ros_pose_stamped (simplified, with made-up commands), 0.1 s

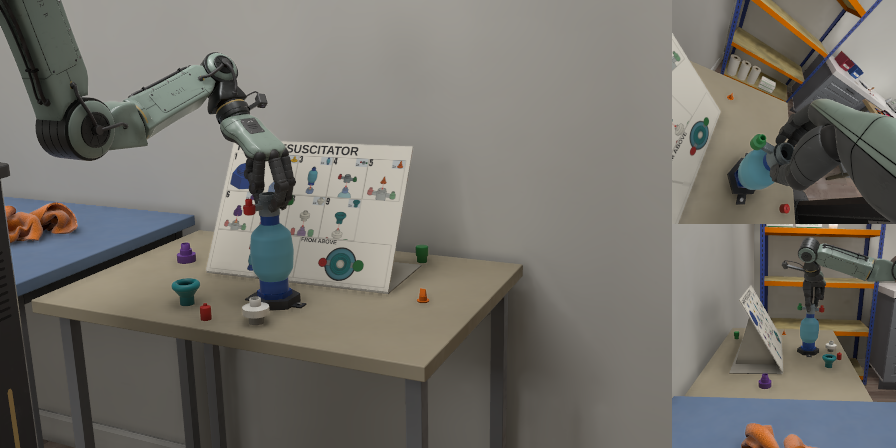R 488 -198 967, 0 0 -100, -41 -91 0, 34, tips 19 29 148, 32 81 149, 9 83 150, -13 51 68. Base. Camera -890 -992 1328, 87 42 -25, 42 -91 -4
pose: {position: {x: 0.4879, y: -0.1981, z: 0.9669}, orientation: {x: -0.978, y: 0.209, z: -0.002, w: 0.000}}
gripper: {position: 0.0340}
thumb: {thumb_x: 0.0188, thumb_y: 0.0290, thumb_z: 0.1485}
index: {index_x: 0.0318, index_y: 0.0814, index_z: 0.1494}
middle: {middle_x: 0.0086, middle_y: 0.0828, middle_z: 0.1502}
ring: {ring_x: -0.0133, ring_y: 0.0507, ring_z: 0.0677}
base: {forward: 0.0000, left: 0.0000, turn_left: 0.000}

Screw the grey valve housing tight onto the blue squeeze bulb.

pose: {position: {x: 0.4869, y: -0.1974, z: 0.9666}, orientation: {x: -0.975, y: 0.223, z: 0.002, w: 0.002}}
thumb: {thumb_x: 0.0190, thumb_y: 0.0298, thumb_z: 0.1482}
index: {index_x: 0.0314, index_y: 0.0823, index_z: 0.1494}
middle: {middle_x: 0.0085, middle_y: 0.0832, middle_z: 0.1499}
ring: {ring_x: -0.0133, ring_y: 0.0502, ring_z: 0.0676}
